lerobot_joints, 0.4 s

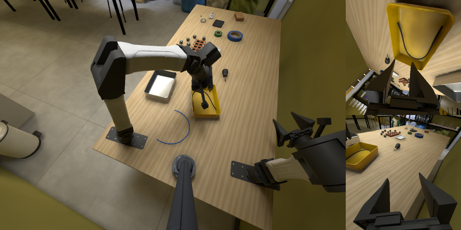R joints -60 -16 151 40 20 77, 291 -353 134, 83 44 -34, 54 -79 30, 75. L joints 45 9 101 36 98 55, 351 -14 119, 48 -30 -82, -11 91 -39, 40. Camera -96 19 628, 47 14 -87, 28 -96 0
{"right_j1.pos": -60.3, "right_j2.pos": -15.8, "right_j3.pos": 151.3, "right_j4.pos": 39.5, "right_j5.pos": 20.2, "right_j6.pos": 77.0, "right_grip.pos": 100, "left_j1.pos": 45.5, "left_j2.pos": 8.8, "left_j3.pos": 101.1, "left_j4.pos": 36.3, "left_j5.pos": 97.9, "left_j6.pos": 55.3, "left_grip.pos": 54}

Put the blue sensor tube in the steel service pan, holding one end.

{"right_j1.pos": -60.3, "right_j2.pos": -15.8, "right_j3.pos": 151.3, "right_j4.pos": 39.5, "right_j5.pos": 20.2, "right_j6.pos": 77.0, "right_grip.pos": 100, "left_j1.pos": 42.1, "left_j2.pos": 2.4, "left_j3.pos": 106.8, "left_j4.pos": 35.0, "left_j5.pos": 89.3, "left_j6.pos": 30.2, "left_grip.pos": 54}
